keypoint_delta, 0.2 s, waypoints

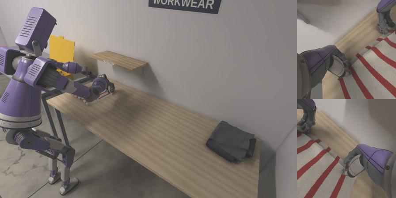R -343 824 1413, 0 100 1, 46 -1 89, 17, tips 15 31 124, 21 64 126, 4 64 125, -13 61 122. L -504 823 1528, 1 100 1, -69 1 -73, 14, tips 15 -32 125, 21 -61 126, 4 -62 126, -12 -63 121. Base. Camera 1639, 4 53 85, 100 -7 0

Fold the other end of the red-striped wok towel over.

R498504496503501505497501493t500503500i500494500m500496500r500495500 L497505496505500507489500490t500494500i500508499m500506500r500505500 B500500500
